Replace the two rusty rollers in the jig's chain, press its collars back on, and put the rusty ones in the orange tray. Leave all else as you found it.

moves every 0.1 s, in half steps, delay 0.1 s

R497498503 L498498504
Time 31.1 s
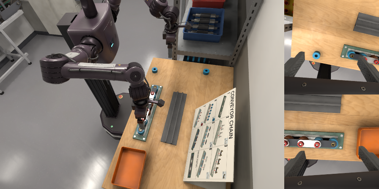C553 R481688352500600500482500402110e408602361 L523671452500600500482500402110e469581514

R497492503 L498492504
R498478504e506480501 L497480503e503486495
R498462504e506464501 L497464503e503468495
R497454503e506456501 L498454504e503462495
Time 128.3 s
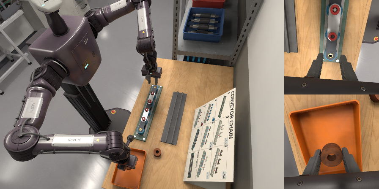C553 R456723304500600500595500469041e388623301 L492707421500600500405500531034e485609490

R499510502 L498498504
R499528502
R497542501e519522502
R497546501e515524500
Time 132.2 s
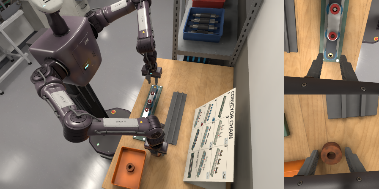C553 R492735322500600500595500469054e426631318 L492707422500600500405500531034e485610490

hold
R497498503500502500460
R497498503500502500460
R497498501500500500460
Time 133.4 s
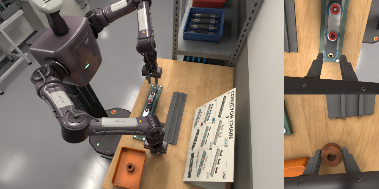C553 R491728322500600500595500469041e423627315 L492707422500600500405500531034e485610490

R434456491
R411474488e430480461
R402488488500500500500
R404496489 L499498502
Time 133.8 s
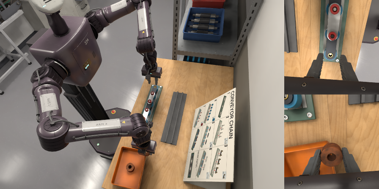C553 R473722319500600500595500469041e406623306 L492707422500600500405500531034e485610490

R425500492
R447500495
R471500500
hold
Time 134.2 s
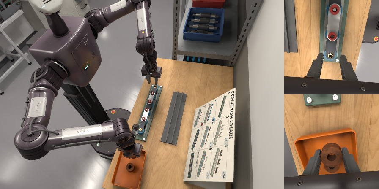C553 R461723318500600500595500469041e394624302 L492707421500600500405500531034e485610490

hold
hold
R499512502
R497528501
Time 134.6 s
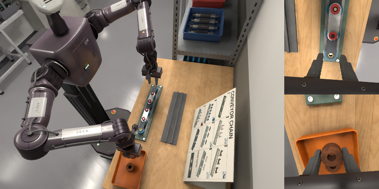C553 R461724318500600500595500469041e395625302 L492707422500600500405500531034e485610490

R497540501
R498544504
R498534504
R499520502498500499515e514502502
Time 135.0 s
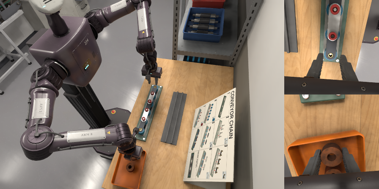C553 R461734318500600500595500469041e397628303 L492707421500600500405500531034e485610490

R498508504500500500513
hold
hold
R499494502
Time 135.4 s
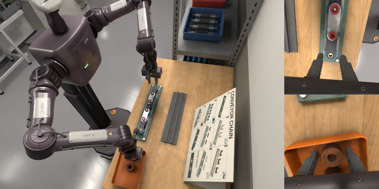C553 R461735318500600500595500469054e398628303 L492707422500600500405500531034e485609490

R499480502
R497460501
R494434504
R489416506
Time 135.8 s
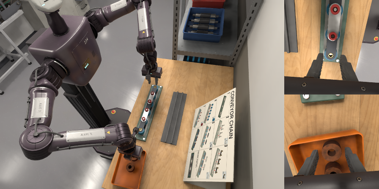C553 R460726318500600500595500469054e395625302 L492707421500600500405500531034e485609490

R481410509
R473414512500500500500
R475432511e476476500
R481454507e490480502
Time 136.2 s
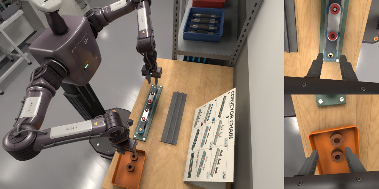C553 R456709319501600500595499469054e387620301 L492707421500600500405500531034e485610490

R491476505e499488502
R497492503
hold
hold
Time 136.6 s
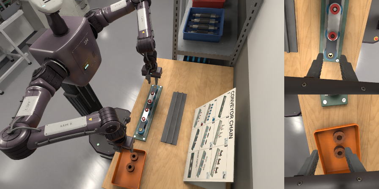C553 R455706320500600500595500469054e386619301 L493707421500600500405500531034e485610490

hold
hold
hold
L498498504
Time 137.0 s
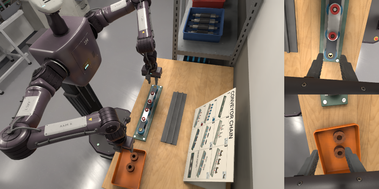C553 R455706320500600500595500469054e386619301 L492707421500600500405500531034e485610490

hold
hold
hold
hold
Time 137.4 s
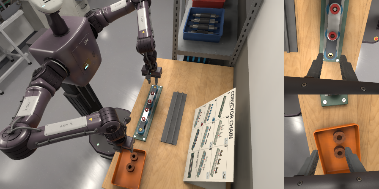C553 R455706320500600500595500469054e386619301 L492707422500600500405500531034e485610490

done
